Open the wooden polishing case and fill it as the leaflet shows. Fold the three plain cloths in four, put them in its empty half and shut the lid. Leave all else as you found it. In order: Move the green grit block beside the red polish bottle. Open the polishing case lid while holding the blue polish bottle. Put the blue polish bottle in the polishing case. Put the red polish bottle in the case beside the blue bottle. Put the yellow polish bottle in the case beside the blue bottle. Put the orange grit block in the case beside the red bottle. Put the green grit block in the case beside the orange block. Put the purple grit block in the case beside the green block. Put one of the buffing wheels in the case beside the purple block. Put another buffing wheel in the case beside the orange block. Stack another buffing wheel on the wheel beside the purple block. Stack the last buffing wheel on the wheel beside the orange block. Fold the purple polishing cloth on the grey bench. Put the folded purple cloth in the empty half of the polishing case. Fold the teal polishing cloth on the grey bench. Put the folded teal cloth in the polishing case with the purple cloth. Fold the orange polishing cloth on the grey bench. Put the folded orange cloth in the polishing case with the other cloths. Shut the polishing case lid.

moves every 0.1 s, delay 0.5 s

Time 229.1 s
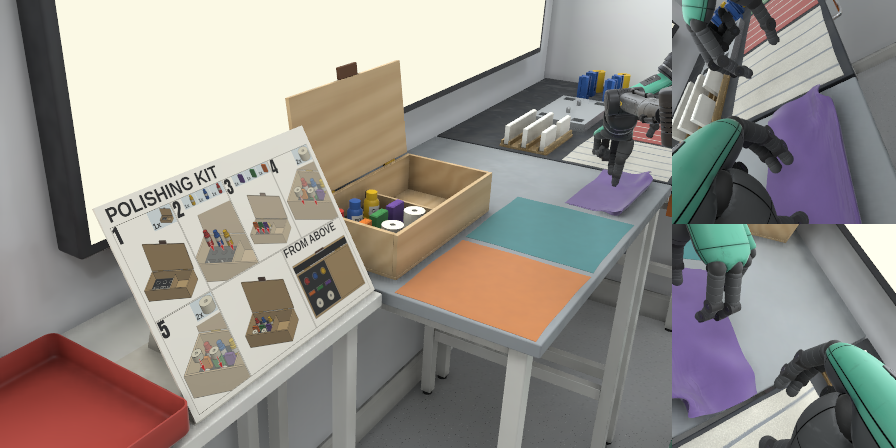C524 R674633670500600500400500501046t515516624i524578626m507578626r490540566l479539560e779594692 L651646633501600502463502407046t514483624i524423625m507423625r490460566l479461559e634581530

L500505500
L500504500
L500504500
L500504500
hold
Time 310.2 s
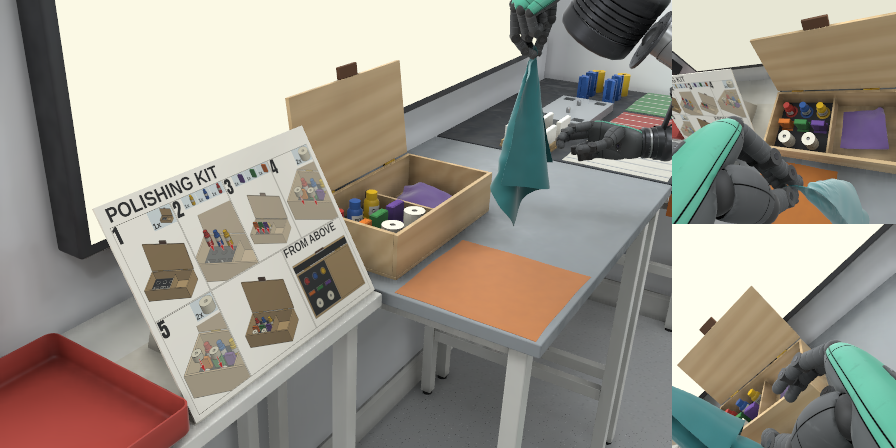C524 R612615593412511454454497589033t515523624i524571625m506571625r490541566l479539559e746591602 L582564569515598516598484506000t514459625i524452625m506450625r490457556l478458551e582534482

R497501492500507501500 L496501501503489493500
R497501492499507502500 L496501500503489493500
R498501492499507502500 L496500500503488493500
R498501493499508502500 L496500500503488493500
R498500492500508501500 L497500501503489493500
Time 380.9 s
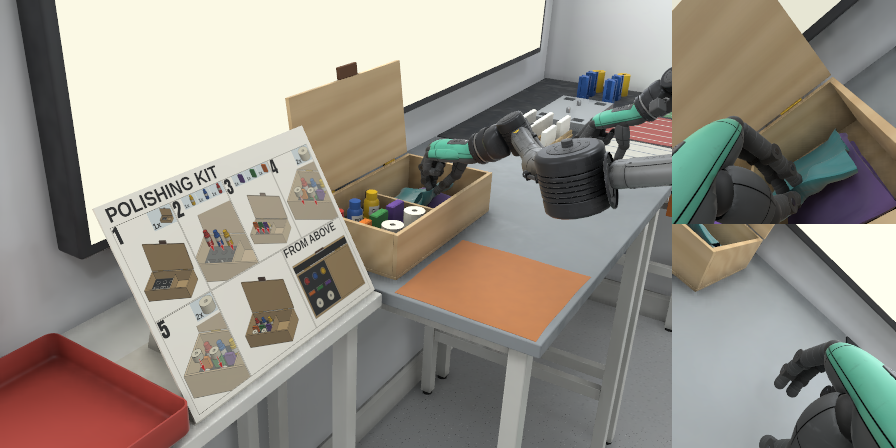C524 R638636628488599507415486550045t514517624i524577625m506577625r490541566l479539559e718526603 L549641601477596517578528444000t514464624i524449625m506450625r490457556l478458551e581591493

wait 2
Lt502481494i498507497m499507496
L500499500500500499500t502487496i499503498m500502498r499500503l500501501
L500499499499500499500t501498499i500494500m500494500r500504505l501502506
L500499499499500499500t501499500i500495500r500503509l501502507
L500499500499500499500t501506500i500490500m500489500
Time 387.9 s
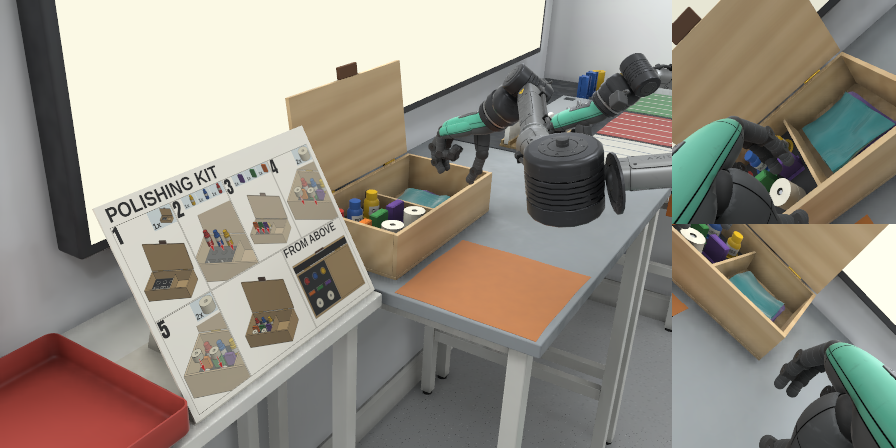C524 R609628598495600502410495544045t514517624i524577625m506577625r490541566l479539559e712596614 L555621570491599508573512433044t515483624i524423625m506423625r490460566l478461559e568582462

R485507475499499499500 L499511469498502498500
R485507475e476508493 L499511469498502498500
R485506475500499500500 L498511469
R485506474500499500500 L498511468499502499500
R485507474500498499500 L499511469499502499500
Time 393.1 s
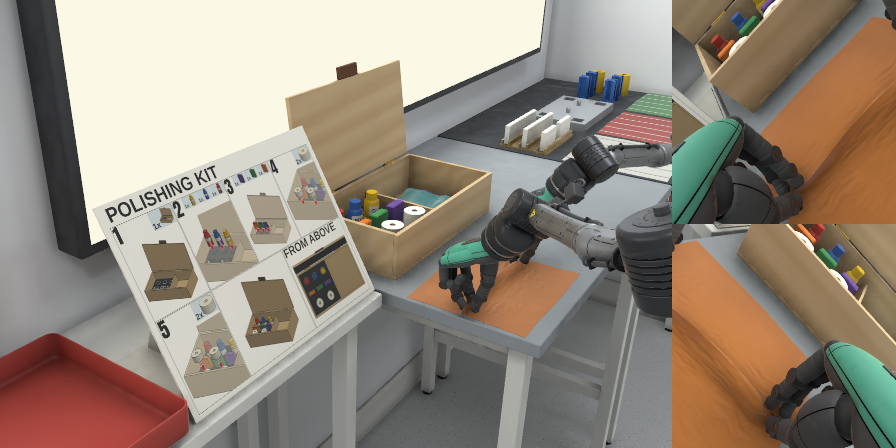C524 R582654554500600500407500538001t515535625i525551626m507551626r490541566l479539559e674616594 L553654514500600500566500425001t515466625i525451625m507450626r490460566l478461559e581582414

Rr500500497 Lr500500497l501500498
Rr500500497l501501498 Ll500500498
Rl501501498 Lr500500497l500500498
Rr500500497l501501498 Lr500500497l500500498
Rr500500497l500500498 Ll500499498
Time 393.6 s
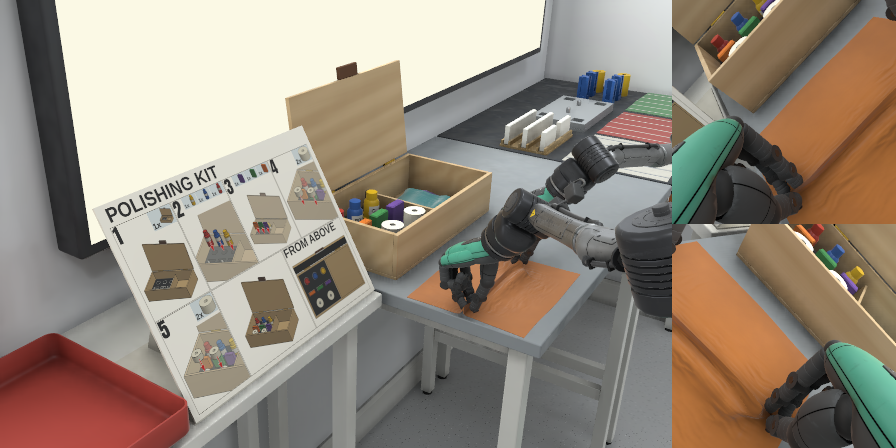C524 R581654554500600500407500538000t515536626i525548625m507550626r490541563l479539557e674616594 L553654514500600500566500425000t515465625i524451625m507451626r490460562l479461557e581582414

Rl500500498 Lr500499498l500499498
Rr500501497l500500498 Lr500499498l500499498
Rl500501498
Rt501514496i498497499m499495497r500500499l500500499 Lr499499499l500499499
Rt500500498i501510502m499508499r500499502l500500502 Ll500499499
Rt500485499i501525502m500518500r500499506l501499505 Lr499499499
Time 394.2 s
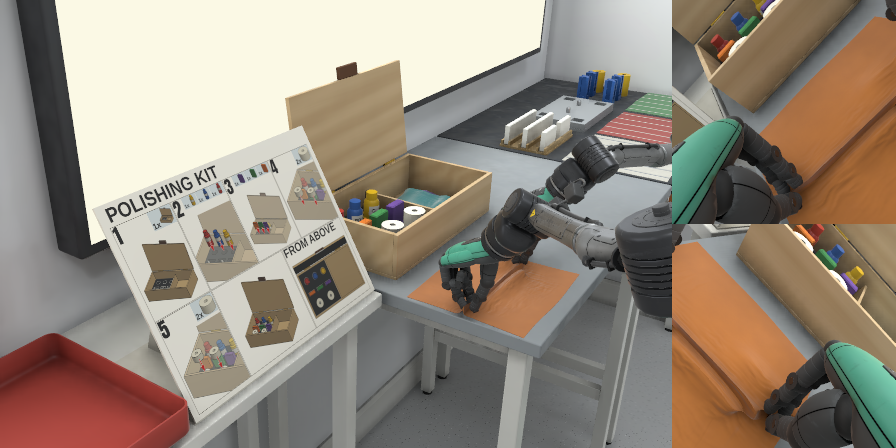C524 R581654554500600500407500538000t516536626i525548625m507550626r490541558l479540552e674616594 L553654514500600500566500425000t515465625i524451625m507451626r490459557l479460552e581582414

Rt499479499i500526501m500523500l500499504 Lr500498499
Rt499478500i499526499m499520500
R500503501t500489500i497521496m499513499r500500502l500500502
Ri498516496m499508499r500500502
Rt500499500i499507498m500505500
Ri501498501m500502500r500500502l500500502
Ri501494503m500499501
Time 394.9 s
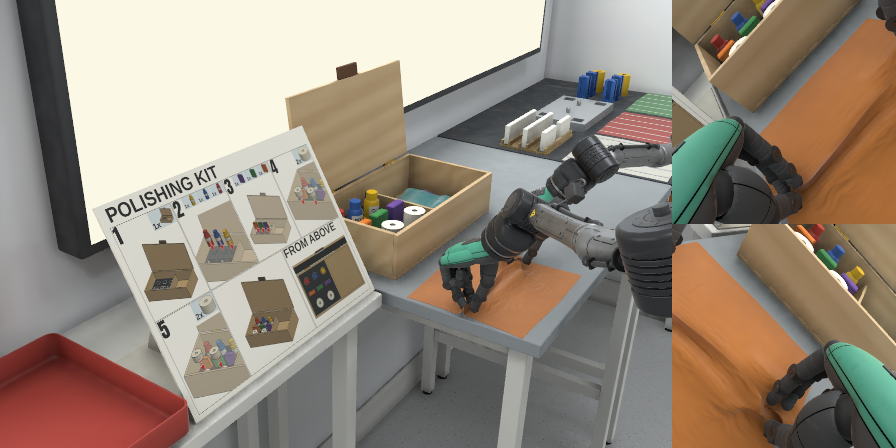C524 R582654553500600500407500538037t515519625i524570626m507571626r490540563l478540556e674616594 L553654514500600500566500425000t515465625i523451625m507451626r490457556l478458551e581582414

Ri501494502m500499500
Rt500504500i500499501
Rt500509499i500498500m500497499r500500498l501500499
Rt501511499m500496499r500500497l501500497
Rt501508499
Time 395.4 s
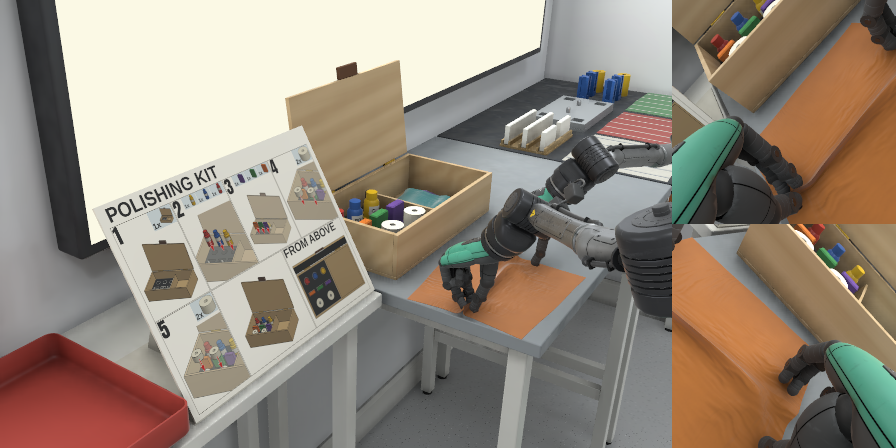C524 R582654554500600500407500538050t515516624i523581624m506579625r491540565l479540559e674616594 L553654514500600500566500425000t515465625i523451625m507451626r490457556l478458551e581582414

Rt500503500i500498500m500498500r500500497
Rr500500497l500500498
Ri500498500m500499501r499501498
Rt500506499i500496499m500496499l500501499
Rt501511498i500493499m500493499r499501498l500501498
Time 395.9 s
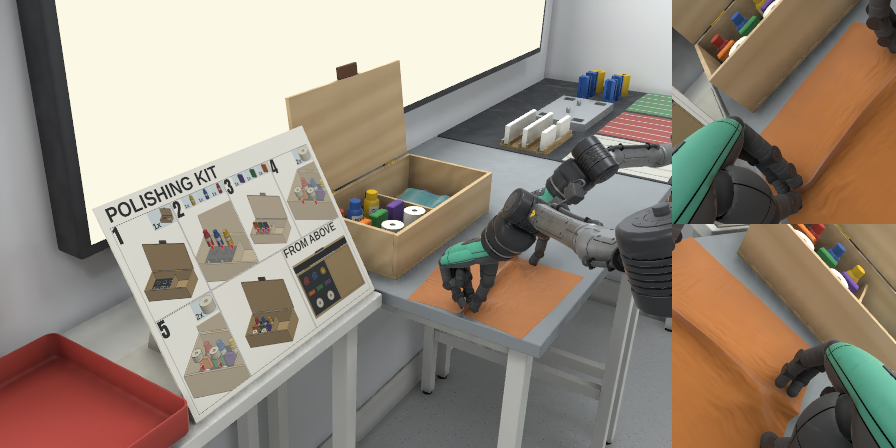C524 R582654554500600500407500538037t516524623i523578625m506575624r491540563l479540557e674616594 L553654514500600500566500425000t515465625i523451625m507451626r490457556l478458551e581582414

Rt501511498i500493499r500501498
Rt501509498i500494499m500495499r500501497l500501498
Rt500506499i500495500m500496500l500501498
Rt500504499i500496500m500496500r500501498
Rt499491503i500502501m500502502r500499508l501498507
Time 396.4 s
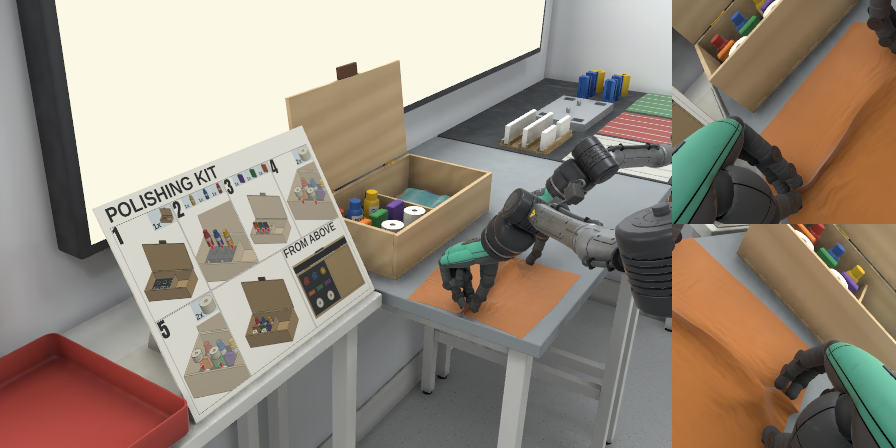C524 R582654554500600500407500538032t515527623i523575625m506572624r490541560l479540555e674616594 L553654514500600500566500425000t515465625i523451625m507451626r490457556l478458551e581582414

Rt499494503i500499501m500498502
Ri500498501
Rt499500502m500496501
Rt499502501i500496500m500495500
Rt499503500i500495500m500495500
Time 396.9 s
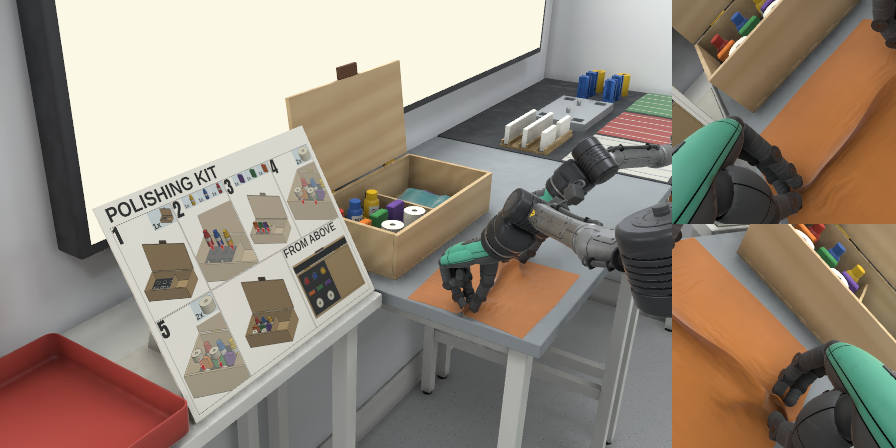C524 R582654554500600500407500538012t516539621i523567624m506564624r490542557l478542552e674616594 L553654514500600500566500425000t515465625i523451625m507451626r490457556l478458551e581582414

Rt500505500m500495500
Ri500495500m500495500
Rt500504500i500495500m500495500
Rt500505500i500495500m500495500
Rt500505500i500495500m500494500
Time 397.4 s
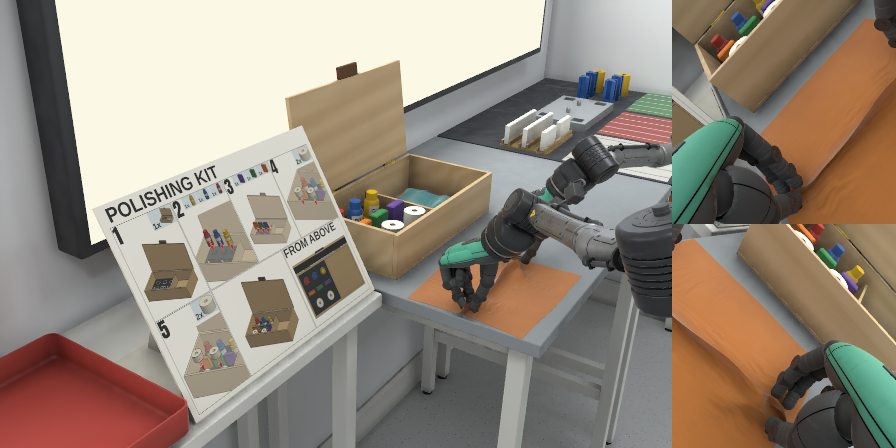C524 R582654554500600500407500538014t515534625i523564625m506561625r490541566l479539560e674616594 L553654514500600500566500425000t515465625i523451625m507451626r490457556l478458551e581582414

Rt500506500i500494500m500494500
Rt500502499i500493499m500493499
Ri500492499m500498499
Ri500492498
hold
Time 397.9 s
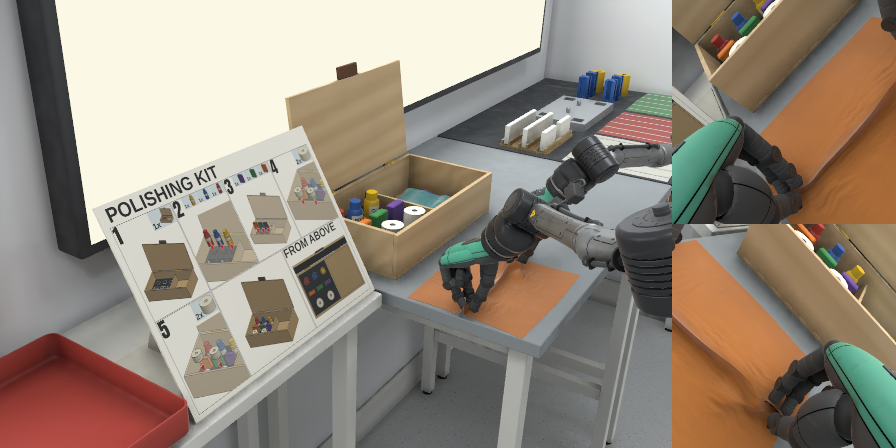C524 R582654554500600500407500538003t515538625i524558626m506554626r490541566l479539560e674616594 L553654514500600500566500425000t515465625i523451625m507451626r490457556l478458551e581582414

Rt500510498i498497499m500495498
Rt501515496i497496498m499492497r500500498l500500498
Rt501520493i497493497m499489495r500500497
Rt502522492i497491496l501500497
Rm499488494r500500497
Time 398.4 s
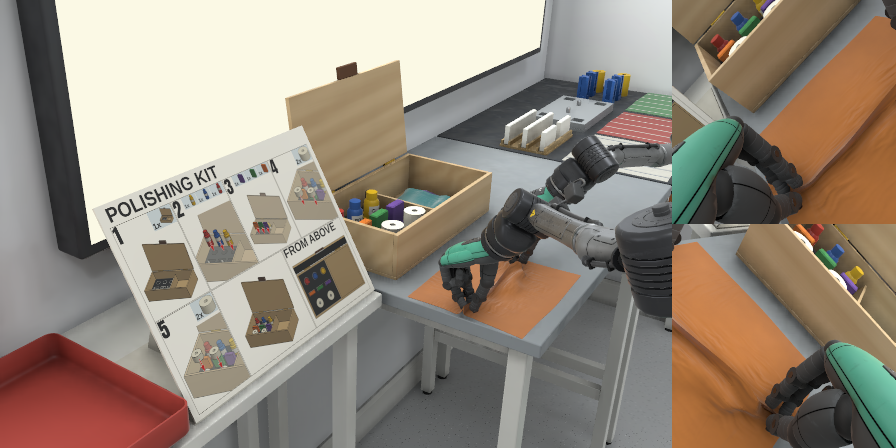C524 R582654554500600500407500538000t515537626i525551626m507552626r490541566l479539560e674616594 L553654514500600500566500425000t515465625i523451625m507451626r490457556l478458551e581582414

Rr500500497l501500498
Rl500500498
Rr500500497l500500498
Rl500500498
Rr500501497l500501498
Rl500501498
Rr500501498l500501498
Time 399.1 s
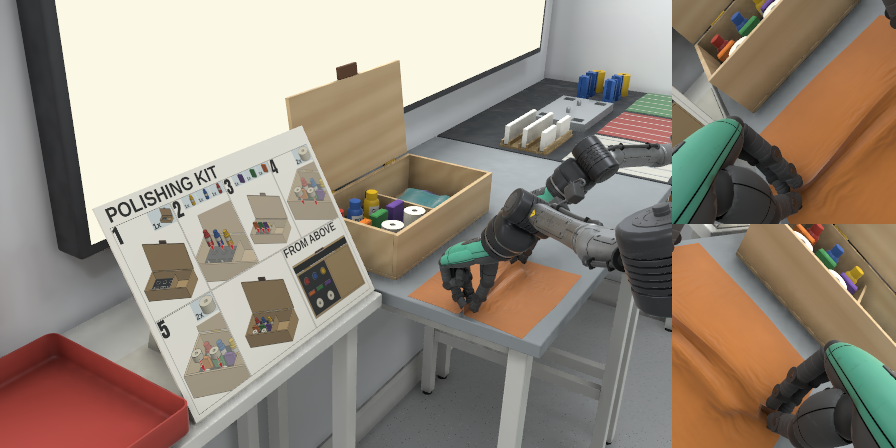C524 R582654554500600500407500538000t515538625i523552626m508552627r490540561l479539555e674616594 L553654514500600500566500425000t515465625i523451625m507451626r490457556l478458551e581582414

hold
R500502500r500501499l500501499 L499501500
R500500500l500501499 L499499500
R500497500r499501499 L500497500
R500494500r499501499 L500494500
R500492500 L500491500501500500500
R499490500 L499489500
R499488501500500501500 L498489501501500501500
R498487502 L498488501
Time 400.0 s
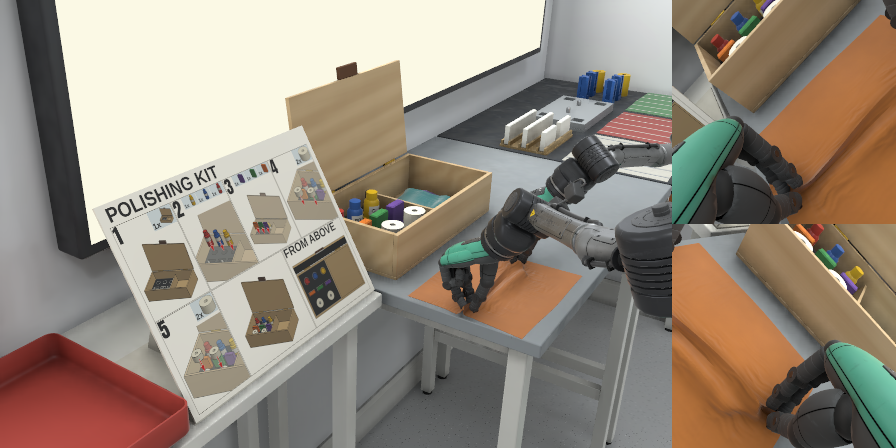C524 R582654554500600500407500538000t515538625i523552626m508552627r490542556l478542551e674616594 L553654514500600500566500425000t515465625i523451625m507451626r490457556l478458551e581582414

R498487503501500501500 L498487502
R497487502 L498487502
R498489501 L498490501
R499493501 L499493501501500500500
R500497500
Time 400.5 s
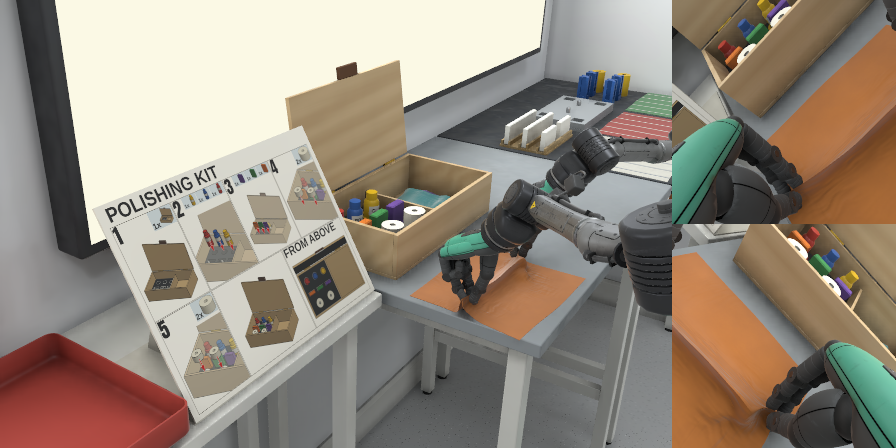C524 R581649554499600500407500538000t515538625i523552626m508552627r490543556l478542551e673614595 L553649515499600501566501425000t515465625i523451625m507451626r490457556l478458551e582581413

R500499500 L500499500
hold
hold
R499497501500500501500 L499497502500500501500
R497493503 L498493504
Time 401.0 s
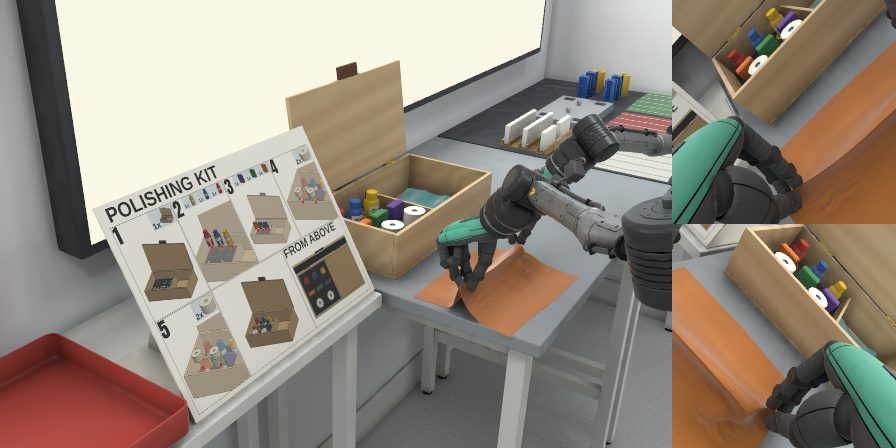C524 R580644555499600501407499538000t515538625i523552626m508552627r490543556l478542551e672613595 L552644515499600502566502425000t515465625i523451625m507451626r490457556l478458551e582579413

R495488506501500501500 L496488506501500501500
R495485508501500501500 L494485507501500501500
R494483508501500502500e496491506 L493483508501500501500
R494483508 L493483508501500501500
R493484509500500502500 L493483508501500501500
R492484509 L492483508501500501500
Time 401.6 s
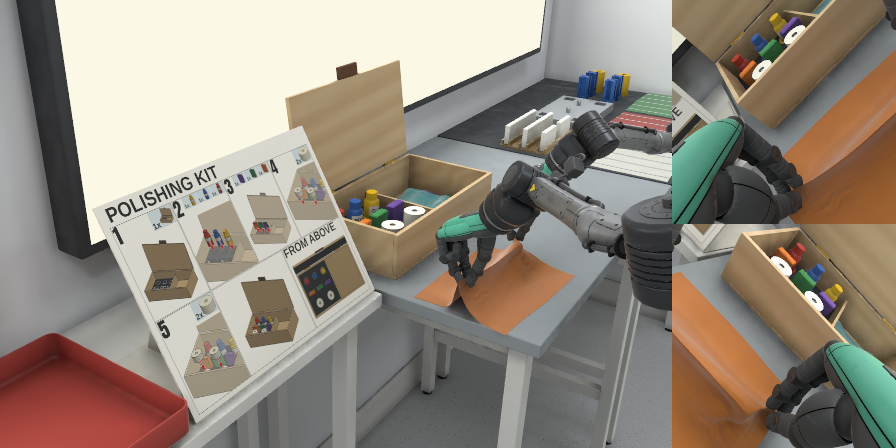C524 R579642556498600501407498538000t515538625i523552626m508552627r490543556l478542551e671612595 L551642517498600502566503425000t515465625i523451625m507451626r490457556l478458551e581579414

R490485509501500502500 L491485508501500501500
R489486508 L489486508502500502500
R488486508501500502500 L488486508
R489487507 L488487508501500501500
R491489506 L491489507501500501500
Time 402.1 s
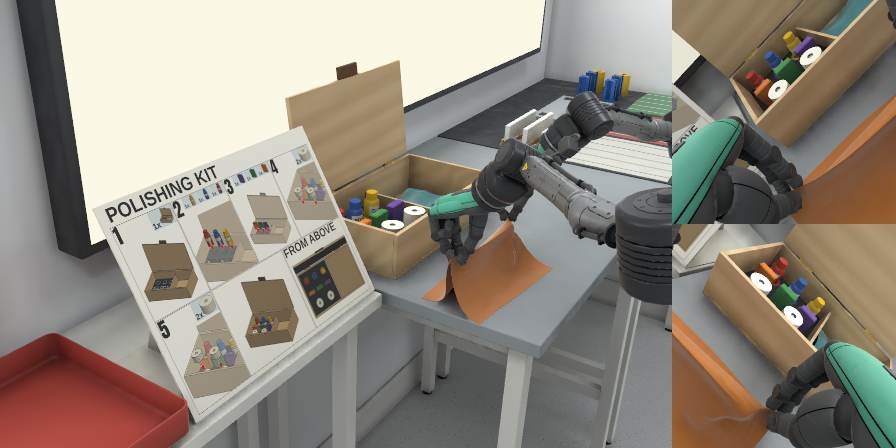C524 R576634560495600502408495538000t515538625i523552626m508552627r490543556l478542551e669608597 L547634521496600504566506425000t515465625i523451625m507451626r490457556l478458551e579579416

R493492505500500501500 L493492505
R497495503 Le498496503
R499498501 L499498501
hold
hold
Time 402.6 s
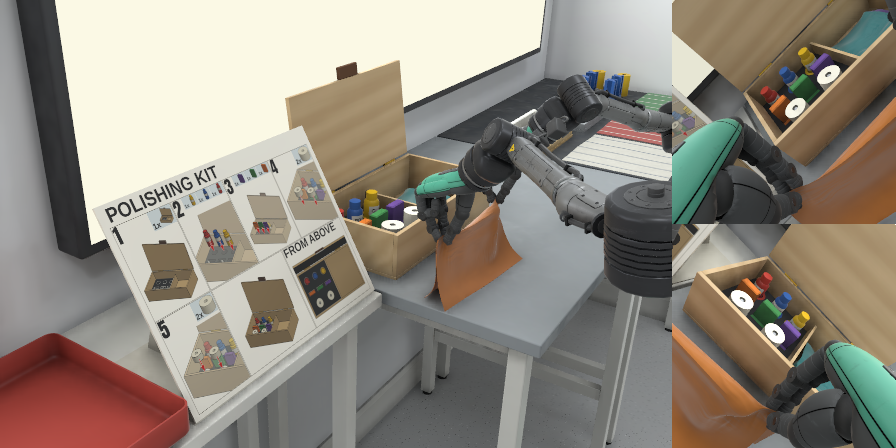C524 R570628564493600503408492538000t515538625i523552626m508552627r490543556l478542551e666605597 L542627525494600506566508425000t515465625i523451625m507451626r490457556l478458551e577579419

hold
hold
hold
hold
hold
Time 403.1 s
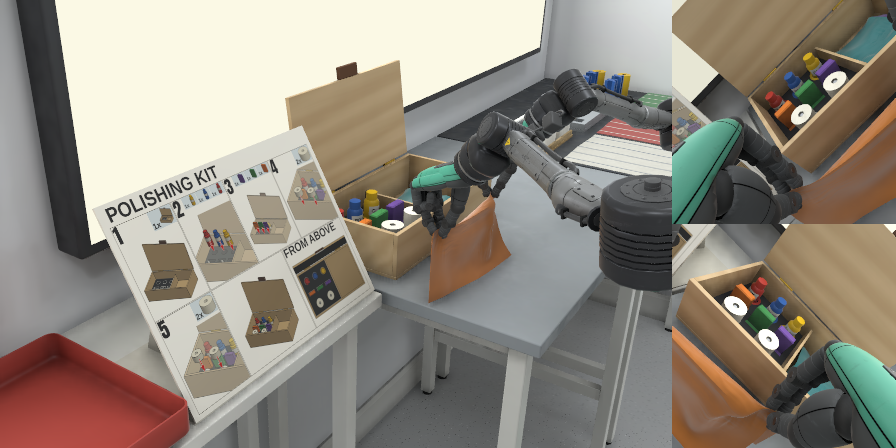C524 R569626565492600503408492538000t515538625i523552626m508552627r490543556l478542551e665605597 L541626526494600507566509425000t515465625i523451625m507451626r490457556l478458551e577578420

hold
hold
hold
hold
hold
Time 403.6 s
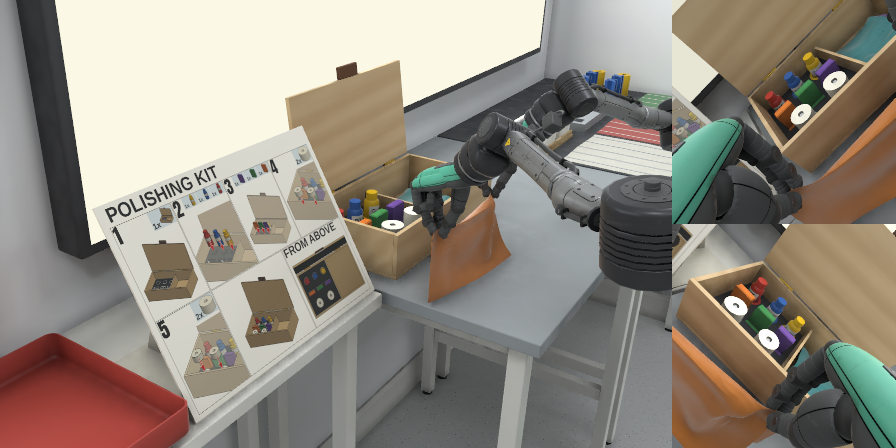C524 R569626565492600503408492538000t515538625i523552626m508552627r490543556l478542551e665605597 L541626526494600507566509425000t515465625i523451625m507451626r490457556l478458551e577578420

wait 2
R501498500 L500499500
R501497501501500501500 L500498500501500501500
R500495501 L500497501
R500495502501500502500 L501497501501500501500
R500494502 L501496502501500501500
R501494502500500502500 L500496502502500501500
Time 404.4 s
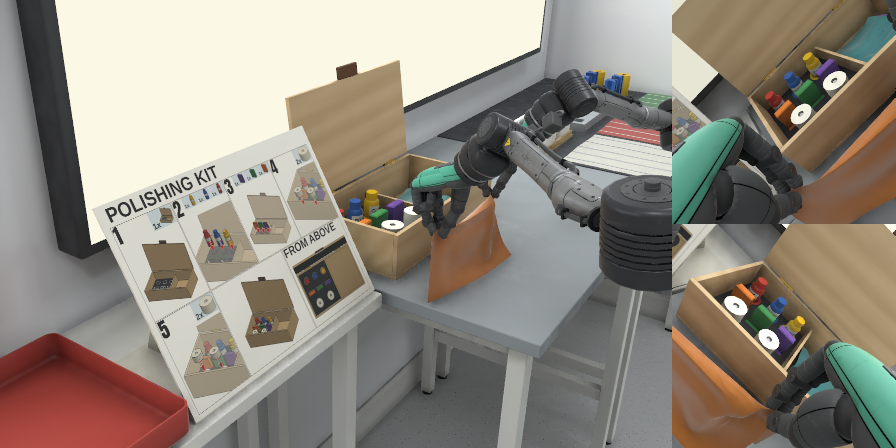C524 R569626565492600503408492538000t515538625i523552626m508552627r490543556l478542551e666605597 L541626526494600507566509425000t515465625i523451625m507451626r490457556l478458551e577578420

R501493501501500502500 L500496502502500501500
R501494501501500502500 L500496502502500501500
R500495501
R500496502500500501500 L501498501501500501500
R500497501
